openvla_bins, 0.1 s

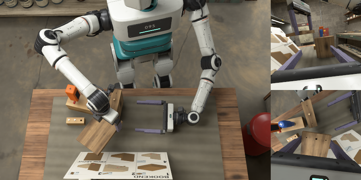R -126 138 1254, 3 39 92, 82 52 -25, 120. L 15 125 1352, -100 -4 5, 6 -92 39, 128. Base. Camera 1401, -3 -40 -92

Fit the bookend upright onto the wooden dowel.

128 127 127 127 122 115 198 127 125 124 114 127 131 175 128 128 128
